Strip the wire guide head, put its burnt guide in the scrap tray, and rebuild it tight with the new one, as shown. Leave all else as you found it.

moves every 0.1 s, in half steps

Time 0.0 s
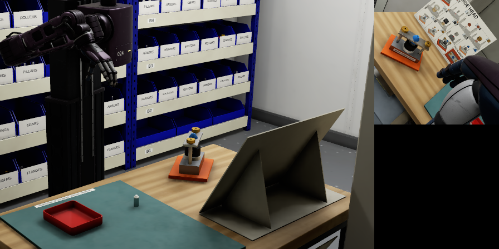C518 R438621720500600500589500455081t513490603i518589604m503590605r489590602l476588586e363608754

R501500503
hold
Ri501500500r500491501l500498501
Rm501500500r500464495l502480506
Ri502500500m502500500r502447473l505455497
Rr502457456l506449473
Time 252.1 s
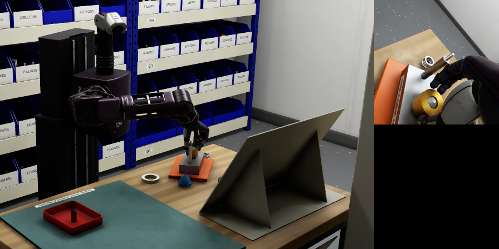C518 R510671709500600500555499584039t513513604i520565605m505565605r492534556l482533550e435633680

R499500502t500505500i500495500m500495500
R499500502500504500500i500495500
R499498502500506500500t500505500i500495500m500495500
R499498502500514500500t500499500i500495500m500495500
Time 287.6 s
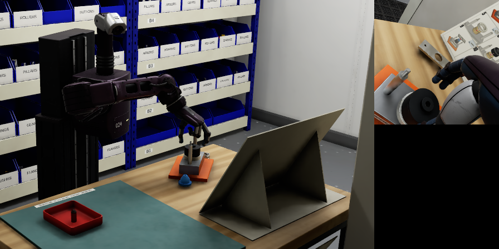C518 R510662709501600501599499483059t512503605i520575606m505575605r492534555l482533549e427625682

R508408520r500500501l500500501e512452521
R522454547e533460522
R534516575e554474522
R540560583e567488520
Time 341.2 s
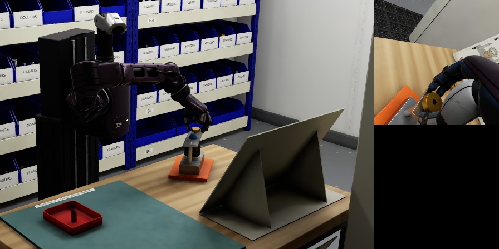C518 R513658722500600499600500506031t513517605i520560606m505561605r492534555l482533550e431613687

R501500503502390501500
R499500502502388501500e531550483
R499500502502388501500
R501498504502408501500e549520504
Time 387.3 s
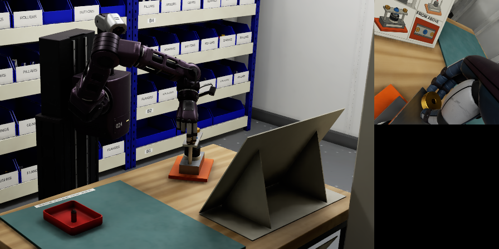C518 R508658696500600500502500400019t512522604i521554605m505554605r492536547l482535543e443595707

hold
Rt500513496i499494498m500494498
R497498503500494500500t500506499i499497499m500498499
R499498504500484500500t500499500i500501500m500501500
R499498502500468500500t500497500i500503500m500503500
R499498502500436500500t500496500i500504500m500504500e448514466
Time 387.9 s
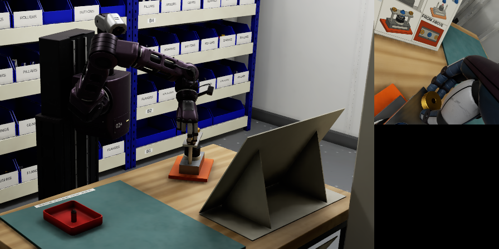C518 R508658696500600500512500401022t513521604i521556605m505556605r492536547l482535543e441595705

R499500504500406500500e425542435
R499500504500392500500i500503500m500503500r500500501l500500501e418580410
R501500503500390500500m500502500r500497503l500499503e427606408
R501500503500390500500i499501500r500499505l501498504e439612423
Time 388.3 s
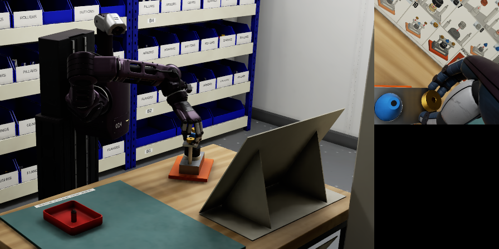C518 R508658696499600500574501433029t513518604i521559605m505559605r492535549l482535544e427609690

R499498502501388498500i499501500r500499503l500499504
R500498500501390498500r500500502
R501498503501390498500r500500502l500500502
R501498503502390501500
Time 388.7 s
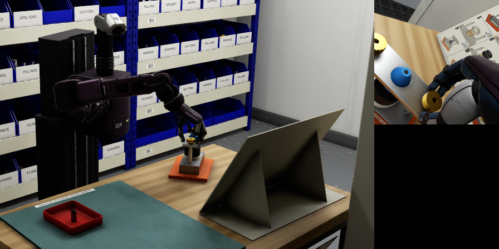C518 R508658697500600499600501507030t513518604i520560605m505560605r492534552l482533548e421624682

R500498500502390501500r500500502l500500501e530522493
R501500503501390498500r500500502l500500501
R501500503501398498500e562504504
R501500503501432498500
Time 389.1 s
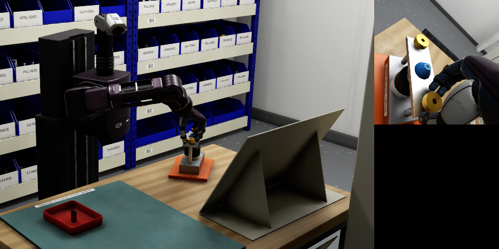C518 R508658696500600500568500574030t513518604i520560605m505560605r492534555l482533549e430628681

R501498503500472500500
hold
hold
hold
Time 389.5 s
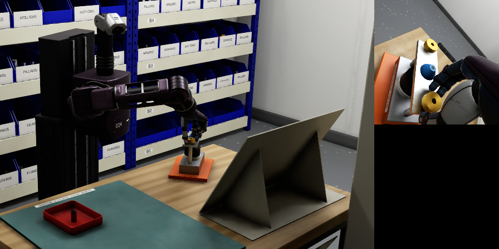C518 R508658696500600500558500581030t513518604i520560605m505560605r492534555l482533549e433627682

hold
Rt500505500i500496500m500495500
hold
R499498504500502500500i500496500
R499498504500506500500t500499500i500496500m500495500
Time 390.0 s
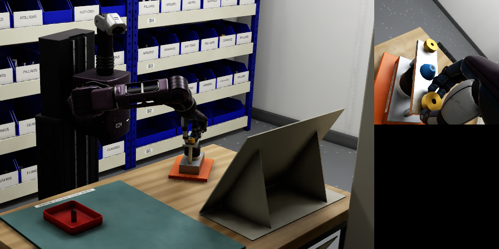C518 R508658696500600500559500581023t513521605i520556605m505556605r492534555l482533549e433627682

R499500502500514500500i500496500m501500500
R499500502498528499500i500496500
R499500502498560499500t500502500i500501500m500498499
R498500499500592500500t500508499i499498500m500495499e441488499
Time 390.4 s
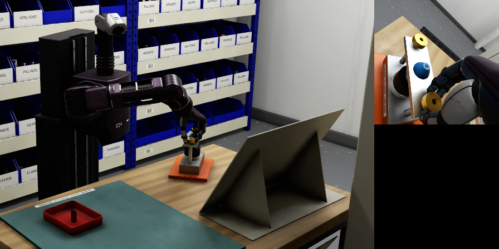C518 R508658696500600500581501559022t513520604i520555605m505555605r492534555l482533549e428627681

R497498501500608500500t501512498i499496499m499493498r500500497l501500498
R499498502500610500500t501513496i499493498m499492497
R499498502501610498500t502513496i499491497m499490496e487480508
R499498502499610497500t502513496r500500498l500500498
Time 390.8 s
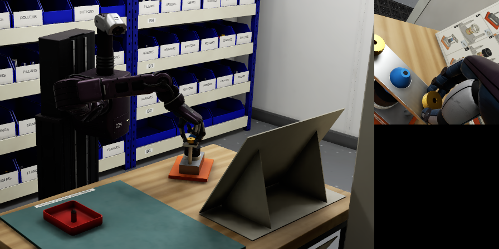C518 R508658696500600501599500484019t512523604i520554605m505555605r492534552l482533547e420623682

R499498502498612499500r500500498
R499498502500610500500r500500498l500500498e546428539
R499498502500610500500r500500498l500501498e561420552
R499498504499612502500e572406575
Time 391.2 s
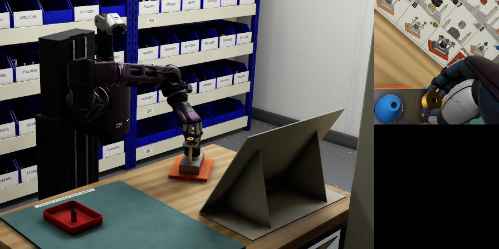C518 R508659696500600501558501419018t513523604i520554605m504554605r492534550l482534545e429610689

R499498502499612502500t501514496r500501498l500501498e580406594
R497496501498604499500e578420602
R497496501498568499500
R497496501498528499500
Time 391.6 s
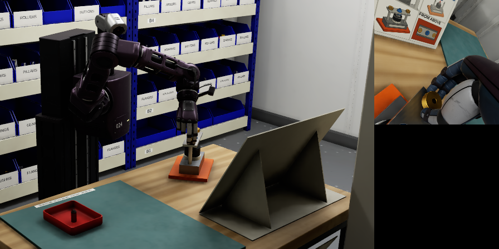C518 R508658696500600500503500400018t513523604i520554605m504554605r492534548l482535543e443595707

Rr499501499l500501499
hold
R499498504500500500500
hold
hold
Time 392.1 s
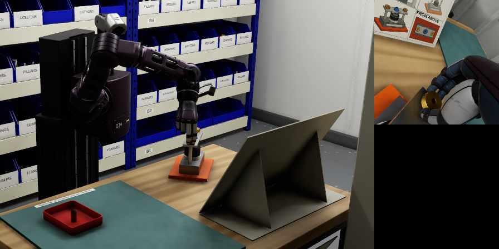C518 R508659696501600500502500400019t513522604i520554605m505553605r491536547l482536543e443595707

Rt499515496m501493498r500501499
Rt499513496i499494498m500494497
R499498504500498500500t500505499i499498499m500497499r500501500
R499498504499496502500t500499500i500501500m499500500r500499501
R499498502499488502500t500497500i500503500m500502500
R499498502500474500500t500495500i500504500m500504500
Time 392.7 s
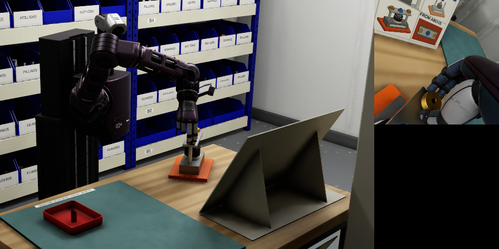C518 R508658696500600500508500400023t513520604i520556605m505555605r492535547l482536543e443595706

R499498502501444498500e453508472
R499500504500414500500t500498500i500503500m500504500e429536441
R499500504500396500500r500499503l500499501e421574415
R499500502500390500500t500501500l501498504e423602407
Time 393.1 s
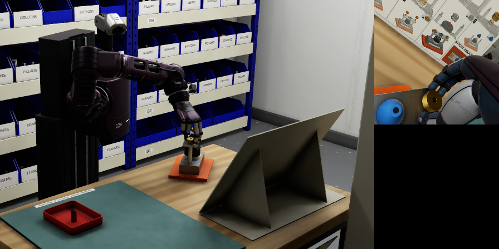C518 R508658696500600500565500424030t513517604i520560605m505560605r492534549l482535543e431603695

R500498500501390498500i500501500r500499506l501497504e438610420
R499498502501390498500m501501500l500499505
R499500502500390500500t499500500
R501500503500390500500r500500502
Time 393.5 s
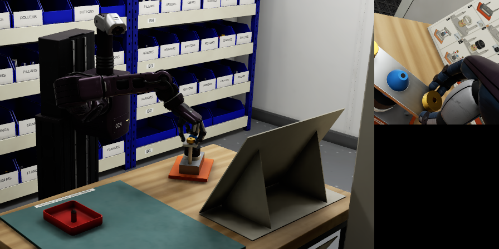C518 R508658696499600499600501492030t513518604i520561605m505561605r492534554l482533549e421621683

R501500503500390500500l500500501
R500500500502390501500
R499498502502388501500e551514498
R501498503501392498500l501500501
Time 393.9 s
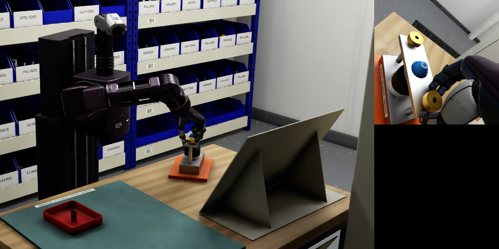C518 R508658696499600500576501566030t512518604i520561605m506561605r492534555l482533549e426627681

R503498505501426498500
R501500504501466498500
R499500504500492500500
hold
